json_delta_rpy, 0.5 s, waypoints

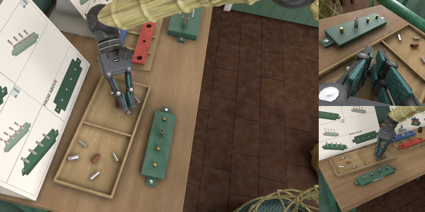R 793 64 37, -67 51 -54, 61 79 0, 10. Camera 555 418 755, 19 -47 -86, -86 -50 9

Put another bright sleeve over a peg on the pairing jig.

{"arm": {"position": {"x": -1.6, "y": -1.1, "z": 14.4}, "rotation": {"roll": -0.1, "pitch": -0.1, "yaw": 0.5}, "grip": 0.00}}
